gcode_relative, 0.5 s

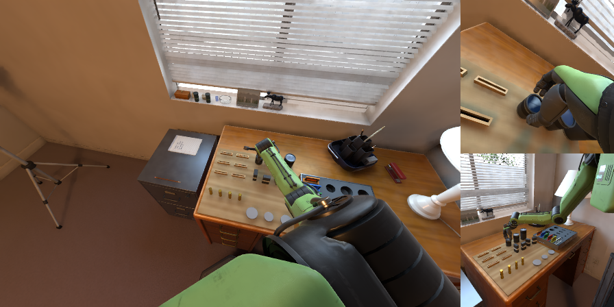R 533 -447 73, 0 0 -100, 69 -73 0, 51, tips 15 14 125, 24 80 126, 6 80 125, -10 40 66. Base. Head -28 52. Camera 116 -36 812, 54 -29 -79, -47 -88 0

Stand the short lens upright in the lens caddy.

G91 G1 X0.0 Y-0.1 Z-10.7 A0.2 B0.2 C1.1 S24.5
M100 (thumb) 0.1 2.5 0.1
M100 (index) 0.0 -8.4 0.1
M100 (middle) 0.5 -4.8 0.1
